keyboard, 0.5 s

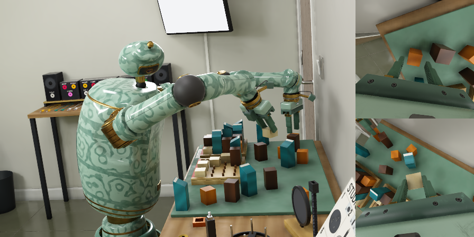R 277 451 1663, 44 85 30, 58 -1 -82, 37. L 433 553 1988, 0 100 0, -63 0 -78, 54. Base. Camera 638, -2 23 97, 99 10 0

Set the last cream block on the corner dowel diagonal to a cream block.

R> a98 r10 w64 q16 x10
